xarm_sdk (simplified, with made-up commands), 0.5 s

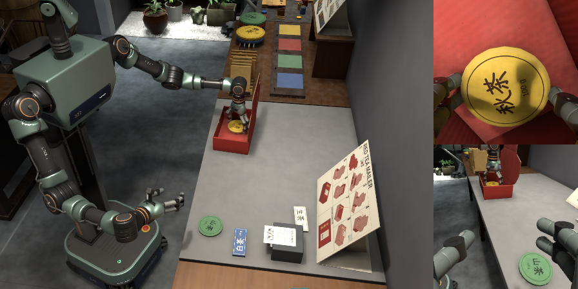R 565 -132 1028, 4 95 -31, 99 0 12, 69, tips 0 -44 146, 12 42 147, -12 42 146. L 498 553 826, 0 -1 -100, -94 33 0, 93, tips 0 56 146, 12 -54 147, -12 -54 147. Base. Camera 1135 -831 2054, -36 65 -67, 88 47 -1
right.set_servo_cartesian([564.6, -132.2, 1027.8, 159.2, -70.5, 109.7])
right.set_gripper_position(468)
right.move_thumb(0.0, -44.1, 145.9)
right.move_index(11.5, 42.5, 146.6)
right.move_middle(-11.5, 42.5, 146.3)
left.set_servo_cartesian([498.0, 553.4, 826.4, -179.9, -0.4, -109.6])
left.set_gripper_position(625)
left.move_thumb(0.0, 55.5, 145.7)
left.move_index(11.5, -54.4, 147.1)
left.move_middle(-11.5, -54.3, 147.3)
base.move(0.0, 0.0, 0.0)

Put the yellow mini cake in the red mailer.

right.set_servo_cartesian([564.6, -132.3, 1027.8, 159.1, -70.6, 109.7])
right.move_thumb(0.0, -43.9, 145.9)
right.move_index(11.5, 42.4, 146.6)
right.move_middle(-11.5, 42.6, 146.2)
left.set_servo_cartesian([498.2, 552.7, 819.3, -179.9, 0.0, -109.6])
left.set_gripper_position(530)
left.move_thumb(0.0, 51.0, 145.7)
left.move_index(11.5, -51.4, 147.6)
left.move_middle(-11.5, -51.7, 147.7)
base.move(-0.1, 0.2, 0.0)
